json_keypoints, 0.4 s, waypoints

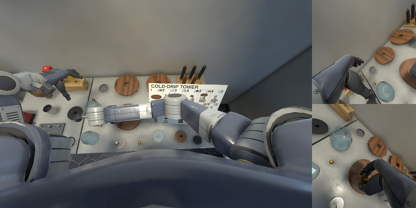R 287 231 133, -26 -1 -96, 96 7 -26, 20, tips 15 29 124, 23 65 125, 5 63 124, -10 43 56, -22 41 51. L 401 371 312, 5 -1 -100, -96 27 -6, 96, tips 15 12 123, 21 -106 124, 4 -106 125, -13 -107 122, -28 -104 102. Base. Head -3 66. Camera 92 -1 766, 41 -2 -91, -5 -100 0
{"right": {"points": [318.9, 232.4, 249.1, 268.1, 229.9, 138.6, 306.1, 232.6, 128.1], "thumb": [15.1, 29.5, 124.2], "index": [23.4, 64.6, 125.0], "middle": [5.4, 63.3, 124.4], "ring": [-9.9, 42.9, 55.7], "little": [-21.8, 41.5, 51.1]}, "left": {"points": [394.5, 372.9, 432.3, 345.1, 386.6, 309.2, 456.8, 355.8, 315.7], "thumb": [15.0, 12.0, 123.1], "index": [21.1, -105.7, 124.2], "middle": [4.0, -106.2, 125.3], "ring": [-12.5, -106.9, 121.5], "little": [-28.1, -104.4, 102.2]}, "base": [0.0, 0.0, 0.000], "head": [-0.051, 1.150]}

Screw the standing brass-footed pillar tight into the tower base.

{"right": {"points": [308.8, 210.0, 249.3, 277.5, 239.5, 136.6, 294.9, 223.4, 130.2], "thumb": [17.8, 39.4, 122.0], "index": [22.5, 59.9, 123.8], "middle": [5.5, 59.2, 123.0], "ring": [-10.0, 43.2, 55.5], "little": [-21.0, 40.6, 51.7]}, "left": {"points": [394.4, 372.9, 432.3, 345.1, 386.7, 309.3, 456.8, 355.9, 315.8]}, "base": [-0.2, 0.1, 0.000]}
